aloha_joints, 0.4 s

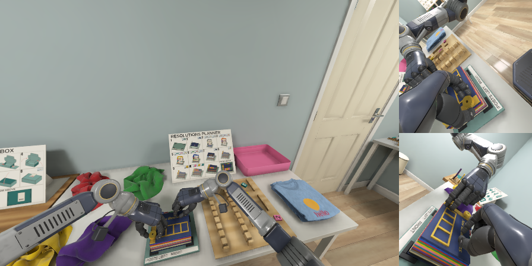R joints 32 47 -56 78 96 -75 -65, 493 -12 84, 1 44 -90, 0 90 44, 0, tips 16 38 123, 16 59 125, 6 44 74, -10 40 66, -22 39 59. L joints 44 82 -92 91 112 -65 -55, 440 86 87, 0 1 -100, 11 99 1, 26, tips 16 -27 124, 25 -67 125, 6 -69 125, -10 -43 56, -22 -42 51. Torso joints 479. Base. Head -12 24. Camera 121 -19 615, 89 -19 -41, -21 -98 0
[0.766, 1.438, -1.603, 1.596, 1.951, -1.143, -0.964, 0.27, 0.016, -0.027, 0.124, 0.025, -0.067, 0.125, 0.006, -0.069, 0.125, -0.010, -0.043, 0.056, -0.022, -0.042, 0.051, 0.563, 0.828, -0.983, 1.359, 1.667, -1.312, -1.128, 0.00, 0.016, 0.038, 0.123, 0.016, 0.059, 0.125, 0.006, 0.044, 0.074, -0.010, 0.040, 0.066, -0.022, 0.039, 0.059, 0.479, 0.000, 0.000, 0.000, -0.210, 0.420]

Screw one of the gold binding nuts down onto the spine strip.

[0.860, 1.624, -1.788, 1.882, 1.574, -0.711, -0.033, 0.31, 0.015, -0.025, 0.124, 0.024, -0.068, 0.125, 0.006, -0.070, 0.125, -0.010, -0.041, 0.062, -0.021, -0.039, 0.058, 0.555, 0.812, -0.995, 1.334, 1.652, -1.305, -1.153, 0.28, 0.013, 0.009, 0.127, 0.016, 0.059, 0.125, 0.006, 0.043, 0.074, -0.010, 0.040, 0.065, -0.022, 0.039, 0.059, 0.479, 0.000, 0.000, 0.000, -0.210, 0.418]
